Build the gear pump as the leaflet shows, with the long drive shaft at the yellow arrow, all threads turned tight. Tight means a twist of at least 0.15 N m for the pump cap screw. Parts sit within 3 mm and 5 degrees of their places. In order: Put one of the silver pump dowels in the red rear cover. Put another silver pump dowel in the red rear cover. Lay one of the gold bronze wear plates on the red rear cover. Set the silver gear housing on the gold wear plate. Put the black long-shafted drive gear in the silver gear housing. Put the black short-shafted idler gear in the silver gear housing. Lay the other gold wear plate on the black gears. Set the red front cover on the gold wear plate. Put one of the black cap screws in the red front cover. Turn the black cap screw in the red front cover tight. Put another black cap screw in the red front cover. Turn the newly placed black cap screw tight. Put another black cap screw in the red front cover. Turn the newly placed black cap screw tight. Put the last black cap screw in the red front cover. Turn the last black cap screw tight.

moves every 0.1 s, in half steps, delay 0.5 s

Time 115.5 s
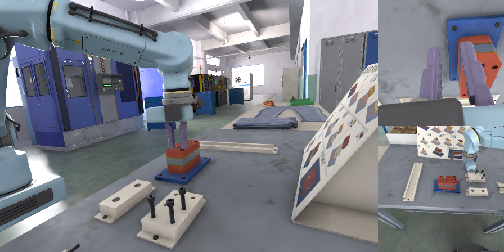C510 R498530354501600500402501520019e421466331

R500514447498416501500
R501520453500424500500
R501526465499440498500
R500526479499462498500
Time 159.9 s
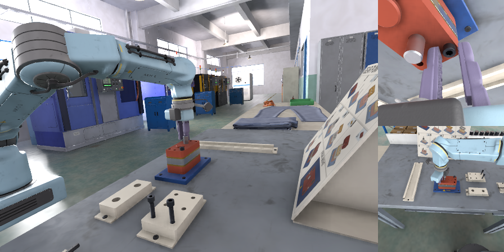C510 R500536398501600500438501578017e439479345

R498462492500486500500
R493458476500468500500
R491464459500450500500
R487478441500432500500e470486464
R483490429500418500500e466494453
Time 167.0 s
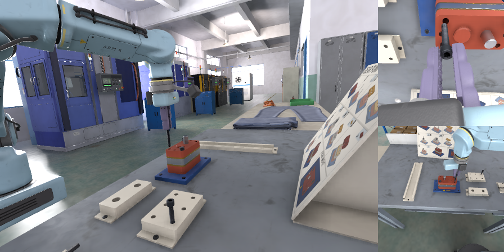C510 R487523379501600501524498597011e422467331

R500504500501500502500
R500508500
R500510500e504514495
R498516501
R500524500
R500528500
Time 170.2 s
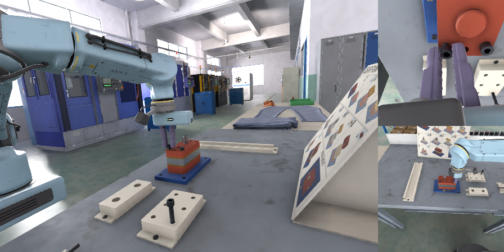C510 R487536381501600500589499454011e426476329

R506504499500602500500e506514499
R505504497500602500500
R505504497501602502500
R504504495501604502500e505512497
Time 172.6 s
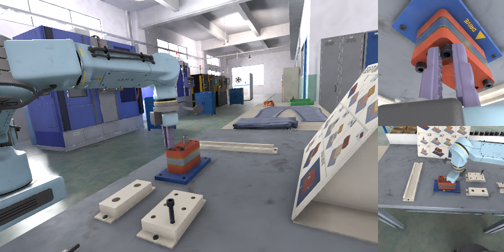C510 R489536379501600499450501587013e429486325

R503490498500448500500
R504488500500426500500e492452518
R506492503500412500500e487426530
R506492506500406500500e492446526
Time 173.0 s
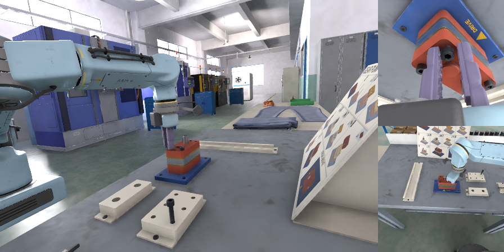C510 R489536379501600500449501586017e429487325

R503496505500404500500
R501498506500402500500
R498498508500400500500
R498500508500400500500
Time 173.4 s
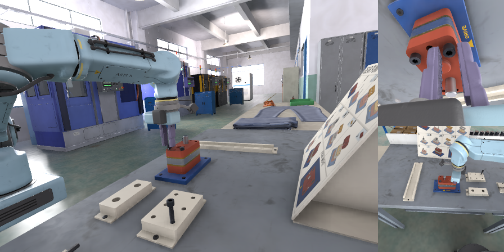C510 R490534380501600499409501541017e427477329

R497502506500402500500e503502501
R496500505500400500500
R495500503500402500500
R495500503500400500500
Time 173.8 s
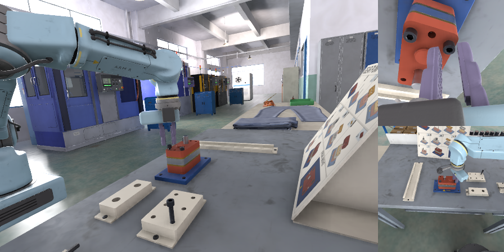C510 R490534381501600500403501477017e427473331

R493500504500400500500e499500498
R494500501499400498500e498500497
R493500499499402498500
R493500499500400500500
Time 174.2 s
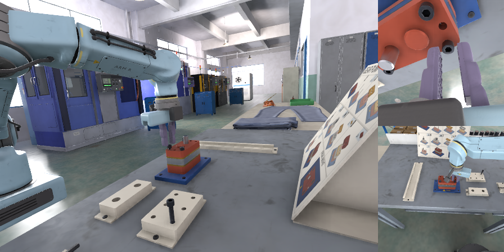C510 R489534382501600500444500417017e427473332

R492500498500400500500e496500498
R494500494500402500500
R494500494500400500500
R497498495500402500500
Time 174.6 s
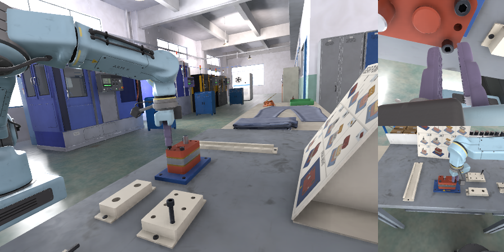C510 R488534382501600500516500401017e426472331

R497500495500404500500e497500495
R499500494500404500500
R501500493500404500500
R501500493500406500500
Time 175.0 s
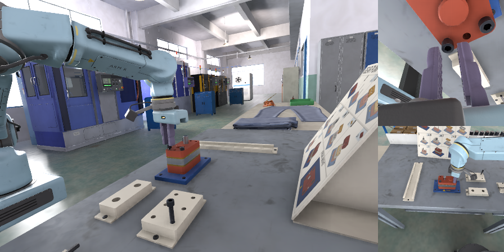C510 R486534381501600500580500439017e425472331

R502502492500406500500e497504495
R503504494500404500500
R504506495500410500500
R503506498502422499500
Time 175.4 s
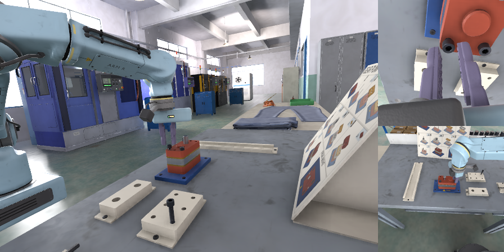C510 R486534380500600499600500508017e424471330

R504506500502442499500
R503504501500472500500
R502502503
hold
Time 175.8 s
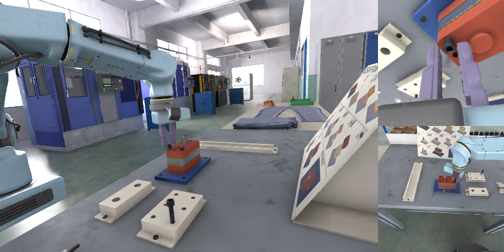C510 R486534379500600499571500570017e424471330

hold
R500500500500500500483
hold
hold
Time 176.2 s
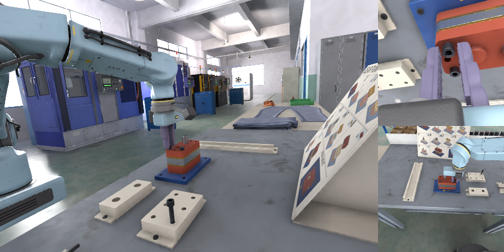C510 R487535379501600499550500586017e425472330

hold
R499500498500502500500
R499500498500522500500e501506497
R498500501500548500500
R498500501500570500500
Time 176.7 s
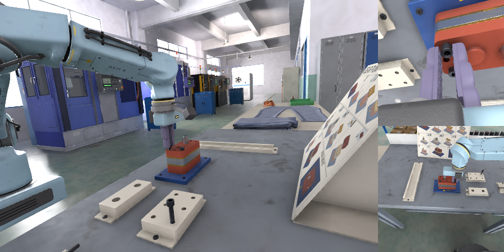C510 R487535379501600500550500587011e425472330

R498500501500586500500
R498500501500594500500e502504499
R499500503500594500500
R499500503500594500500
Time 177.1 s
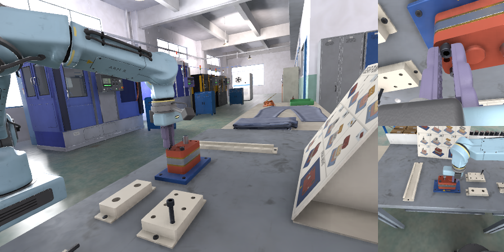C510 R487535380501600500569500572011e425472330

R499500503498598501500e503502501
R502500503498598501500
R502500503500600500500
R504500502500600500500
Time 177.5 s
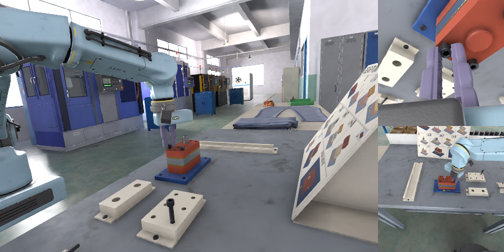C510 R487535380501600500598499519011e425473330

R503500501500598500500e505504502
R504500500500598500500
R504500500500600500500
R504500500498598501500e504506502
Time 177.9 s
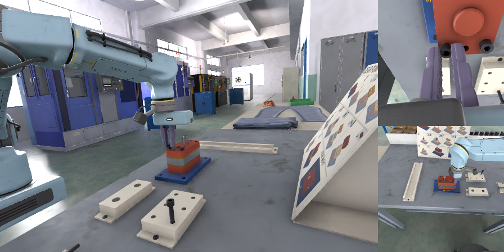C510 R487535381501600500585499448011e425473330

R504500500498598501500
R505500497500598500500
R505500497500600500500
R504500495500600500500e503506498
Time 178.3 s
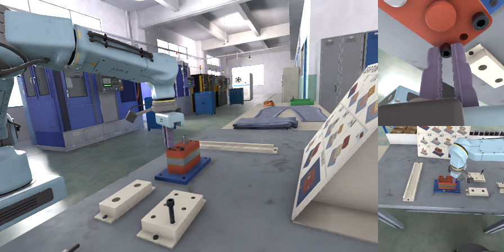C510 R487535382501600500527500404010e426473330

R504500495500598500500
R503500494500598500500
R502500495500598500500
R502500495500600500500e500506496
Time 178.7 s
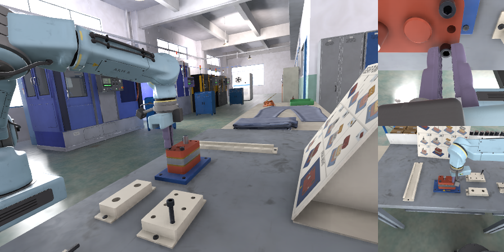C510 R488535382501600500454500411010e427474331

R501500493500600500500
R499500494500598500500
R499500494500598500500
R497500495500598500500e502510495
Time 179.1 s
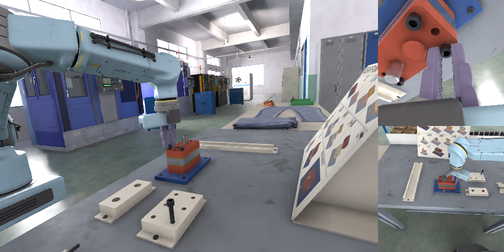C510 R489535381501600500406501466011e427475330

R497500495500594500500
R498500497500580500500
R498500497500558500500
R499500498500528500500
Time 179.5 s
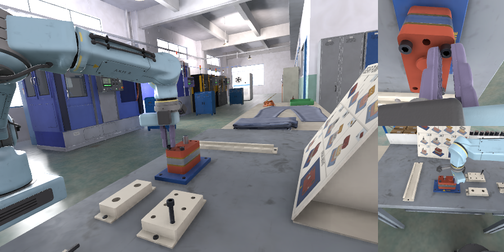C510 R489535380501600500408501540011e427476330

hold
hold
R499500498500500500510
R499500498500500500506
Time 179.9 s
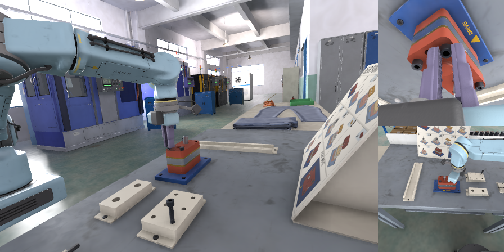C510 R489536379501600500448501585011e427477329

R500500500
hold
R500500500500498500500
R502500499500478500500
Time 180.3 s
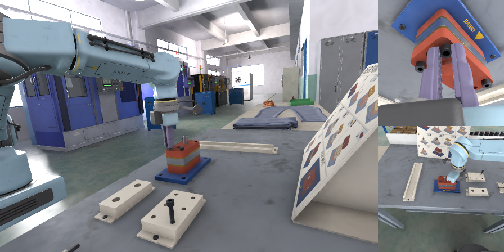C510 R489536379501600499449501586013e427477328

R505498497500452500500
R507494501500430500500
R505494504500414500500e503496505
R504494507500406500500
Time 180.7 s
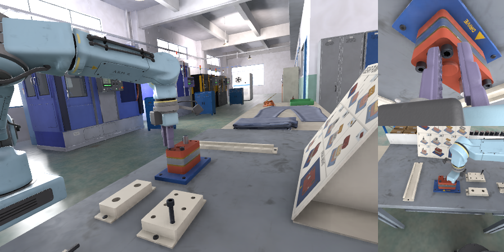C510 R489536379501600500447501585017e427477328

R501496506500402500500
R501498506500400500500
R499500507500400500500e503500505
R498500508500402500500
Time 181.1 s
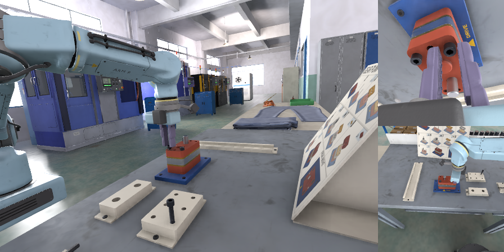C510 R490535379501600500414501551017e427476329

R497500506500400500500
R497498506500400500500
R496500505500400500500e501498502
R493500504500400500500
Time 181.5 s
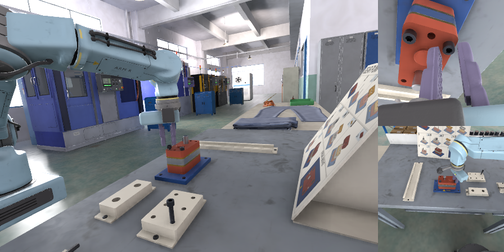C510 R490534381501600500402501479017e427475331

R494500501500402500500
R494500501499402498500e496498498
R493500499499400498500
R493500499500402500500
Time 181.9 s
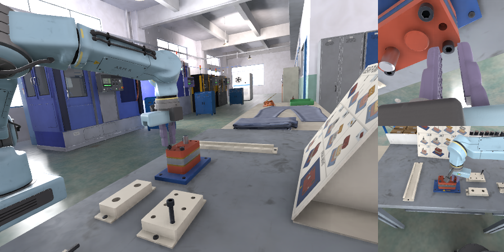C510 R489534382501600500443500418017e427474331

R493500499500402500500e496498498
R494500497500400500500
R494500494500400500500
R496500493500402500500e495498496
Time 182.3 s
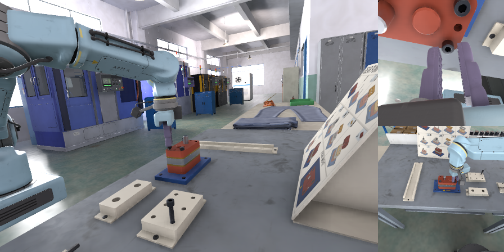C510 R488534382501600500515500401017e426473331

R498500492500402500500e497502495
R498500492500404500500e497500495
R499500494499404498500e496498498
R501500493500406500500
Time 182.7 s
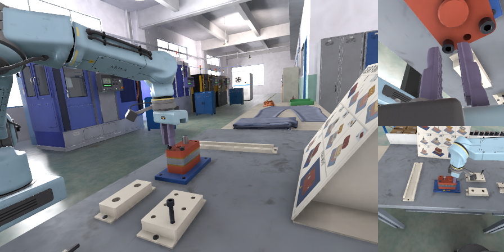C510 R486534382501600500578499437017e425472330

R502500495500406500500
R503502494500406500500
R504506495500408500500e502508496
R505508497500418500500
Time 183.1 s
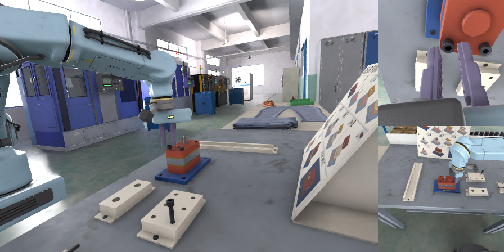C510 R486534380501600499600499506017e424472329

R505508497500436500500
R503504501500466500500
R502500503
hold
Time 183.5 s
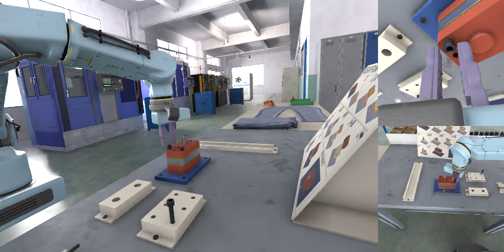C510 R486535379501600499572500569017e424472329

hold
R502500499500500500483
hold
hold
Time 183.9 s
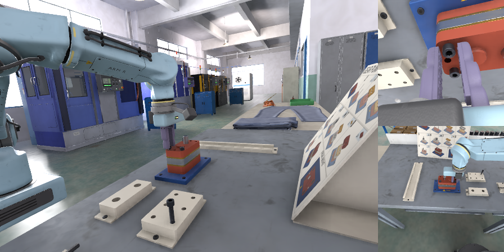C510 R487536379501600499548500588017e425472330

hold
hold
R497500499500518500500
R497500499500544500500
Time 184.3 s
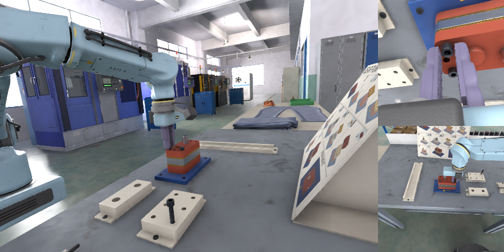C510 R487536379501600499548500588011e425472330

R497500502500566500500
R497500502500584500500e501504497
R498500504500592500500
R498500504500596500500
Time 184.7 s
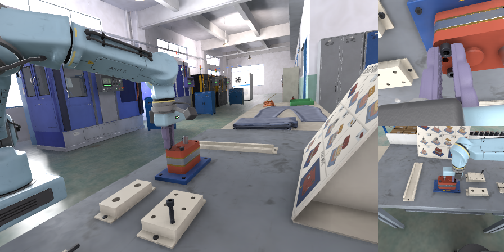C510 R487536379501600499557500582011e425472330

R498500504500596500500e502504499
R500500504500596500500
R500500504500596500500
R502500503500596500500
